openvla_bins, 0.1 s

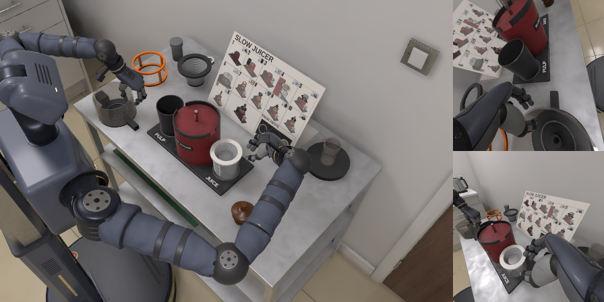R 73 4 1261, -63 33 71, 24 -78 58, 26, tips 15 26 124, 24 67 126, 6 67 125, -10 40 66, -21 39 60. L -358 -195 1577, -22 55 81, -96 -28 -6, 26, tips 15 -25 124, 24 -67 126, 6 -67 125, -10 -40 66, -22 -39 60. Base. Camera 1245, 1 -60 -80

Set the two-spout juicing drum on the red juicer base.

128 128 128 128 128 128 69 128 128 128 128 128 128 128 128 128 128 128 128 128 128 128 128 130 131 128 128 128 48 128 127 128 128 129 128 128 129 128 128 128 128 128 128 128 128 128 128
